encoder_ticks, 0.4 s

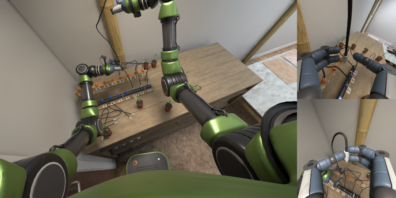R joints -8 56 94 67 -97 71, 731 46 1479, 72 60 -34, 66 -75 6, 5, tips 0 -11 128, 12 11 130, -12 11 131. L joints 9 30 76 89 -98 32, 727 93 1167, 64 -74 -22, -71 -67 19, 27, tips 0 23 129, 12 -22 130, -12 -21 131. Torso joints 718. Base. Camera 103 -8 1707, 50 -7 -86, -13 -99 0
1952,2689,3114,2815,944,2862,5,0,-11,128,12,11,130,-12,11,131,2147,2384,2909,3062,938,2409,27,0,23,129,12,-22,130,-12,-21,131,718,0,0,2048

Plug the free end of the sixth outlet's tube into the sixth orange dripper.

1952,2689,3113,2815,945,2861,0,0,-5,125,12,6,127,-12,4,127,2148,2384,2908,3062,938,2409,28,0,24,129,12,-22,131,-12,-22,131,718,0,0,2048
